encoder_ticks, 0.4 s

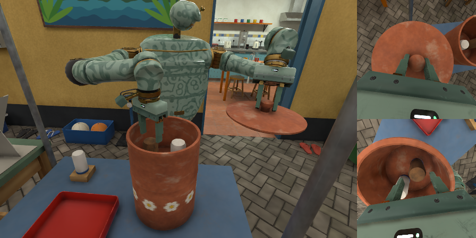R joints 96 40 -81 93 131 -122 152, 525 -211 322, 0 0 -100, -84 -54 0, 67. L joints 86 29 -50 86 109 -114 -135, 613 140 424, 37 -32 -87, -65 -76 0, 37. Torso joints 315. Base. Camera 1029 -272 628, -86 26 -44, 28 96 2
3145,2501,1127,3102,3539,663,3779,67,3031,2382,1479,3030,3290,748,509,37,315,0,0,2048

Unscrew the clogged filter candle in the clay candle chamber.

3082,2509,1122,3109,3456,727,3822,67,3032,2383,1479,3033,3292,747,512,27,315,0,0,2048
